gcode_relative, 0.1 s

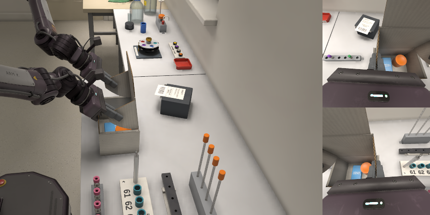R 487 -197 163, 74 5 -67, 8 -100 1, 3. L 486 -13 163, 74 -5 -67, -8 -100 -1, 3. Base. Camera 433 -951 776, 19 77 -60, 98 -19 7

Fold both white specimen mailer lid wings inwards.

T1 G91 G1 X-4.6 Y0.9 Z-5.3 A0.3 B-4.0 C-1.5 S4.1
T2 G91 G1 X-4.1 Y-1.2 Z-5.8 A-0.1 B-4.2 C1.3 S4.0
